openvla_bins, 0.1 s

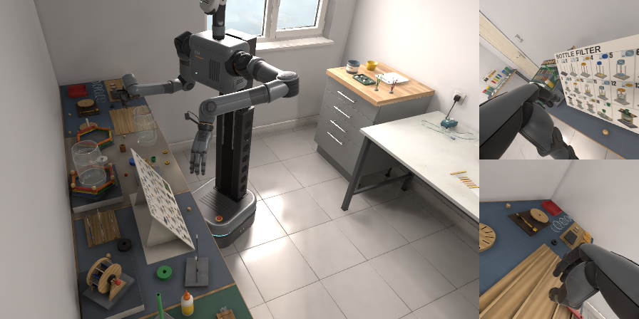R -689 -330 2061, -6 79 61, -53 -54 65, 20, tips 16 29 124, 25 65 125, 6 65 125, -13 40 66. L -169 12 1409, -5 79 61, 16 -59 79, 96, tips 17 13 122, 29 -106 123, 6 -107 125, -18 -107 121. Base. Camera 1143, 6 -79 -61

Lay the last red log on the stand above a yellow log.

141 121 139 128 133 131 53 128 128 128 128 128 128 128 128 128 128 128 128 128 128 128 128 128 128 255 128 128 128 128 128 128 128 128 128 128 128 128 128 128 128
